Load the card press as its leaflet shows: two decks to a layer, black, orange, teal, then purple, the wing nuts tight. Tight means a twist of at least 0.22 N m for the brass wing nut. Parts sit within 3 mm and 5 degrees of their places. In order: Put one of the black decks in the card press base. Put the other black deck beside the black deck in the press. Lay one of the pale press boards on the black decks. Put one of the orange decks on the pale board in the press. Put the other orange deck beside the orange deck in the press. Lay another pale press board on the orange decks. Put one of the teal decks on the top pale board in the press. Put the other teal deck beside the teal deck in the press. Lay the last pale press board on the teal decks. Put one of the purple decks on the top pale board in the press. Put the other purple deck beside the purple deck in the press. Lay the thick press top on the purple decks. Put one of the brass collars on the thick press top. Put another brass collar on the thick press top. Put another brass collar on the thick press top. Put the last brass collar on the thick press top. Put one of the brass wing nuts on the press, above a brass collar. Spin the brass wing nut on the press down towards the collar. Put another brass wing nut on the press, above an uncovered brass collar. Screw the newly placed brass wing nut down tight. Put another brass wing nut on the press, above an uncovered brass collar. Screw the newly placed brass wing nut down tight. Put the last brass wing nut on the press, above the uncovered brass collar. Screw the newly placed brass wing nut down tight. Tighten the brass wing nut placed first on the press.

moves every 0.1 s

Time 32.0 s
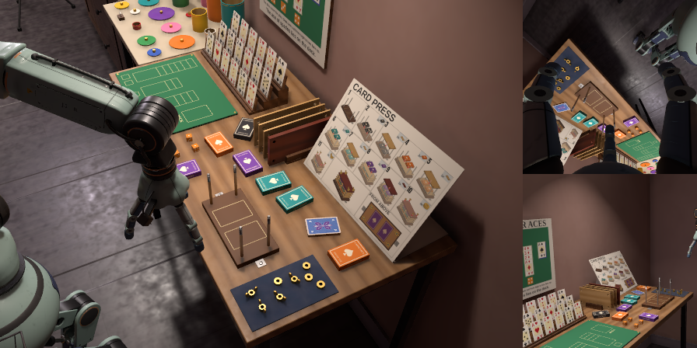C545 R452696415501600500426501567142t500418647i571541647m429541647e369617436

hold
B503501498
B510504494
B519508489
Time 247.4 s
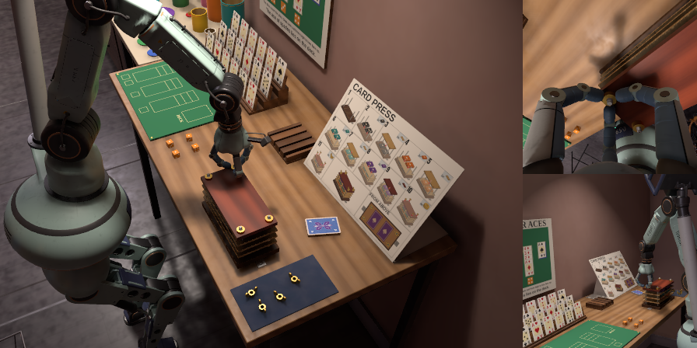C545 R479740499504600500431503428022t500481633i516509632m484509633e412620506

Rt500496500
hold
hold
R500497500
R500493500
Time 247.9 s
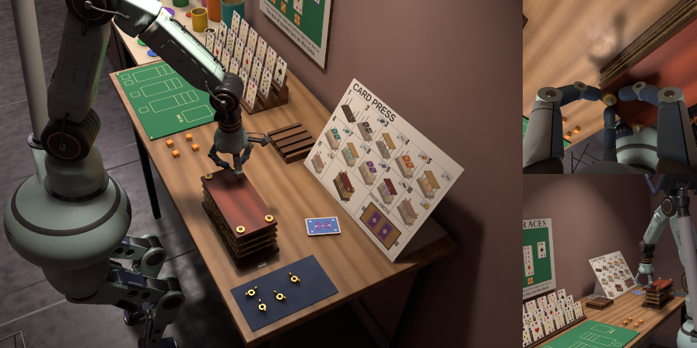C545 R479740499504600500431503428028t500478633i519511633m481511633e412620506

R500490500
R500489500
R500491500
hold
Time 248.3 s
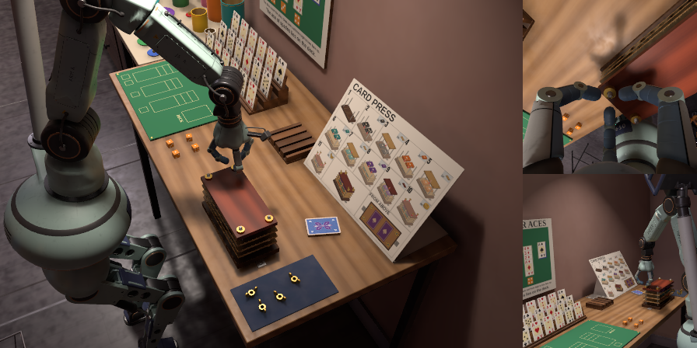C545 R479735499504600500431503428028t500478633i519511633m481511633e409619506

R500499500
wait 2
Rt500498502i502501502m498501502
Rt500485510i513507510m487508510
Rt500467516i532518516m469519516
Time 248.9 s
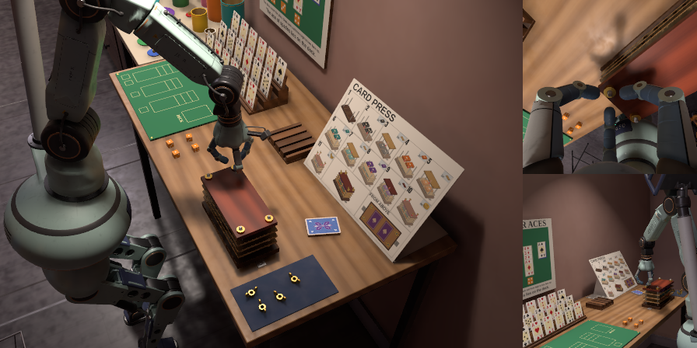C545 R479735499504600500431503428037t500473637i523513637m477513637e409619506

Rt500455512i544525511m456526511
Rt500459503i538522503m462522503
Rt500473497
hold
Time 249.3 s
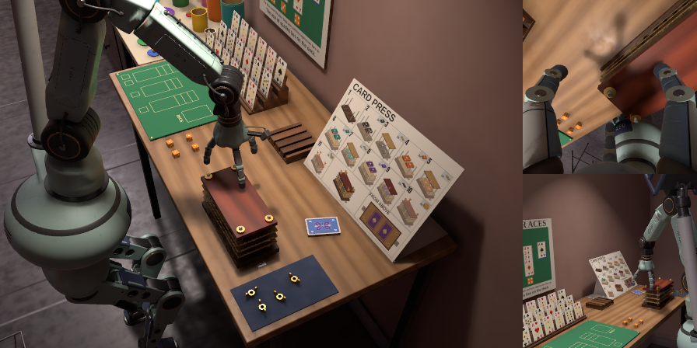C545 R479735499504600500431503428141t500422648i569539648m431540648e409619506

Rm498501499
Rt500499500
R500497500t500513501i490495500m510494500
R500491499500499500500t500514500m510494499
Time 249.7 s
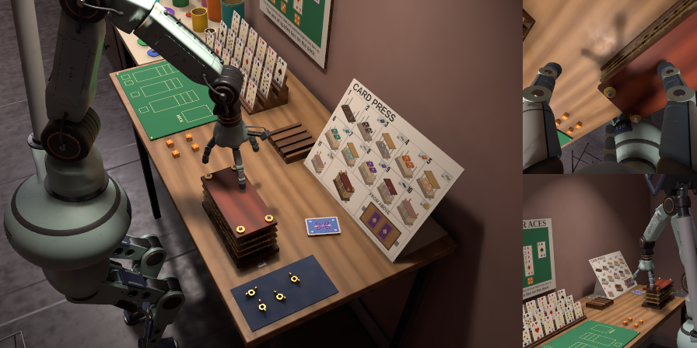C545 R479735499504600500431503428141t500422647i568539648m432539648e409618506

R503486494500496500500t500511500i491495499m508495499
R509483486500492501500t500506499i492495499m508495499
R516487474500488501500t500504500i491495500m510494500
R523495463500483501500t500505500i490494500m510494500
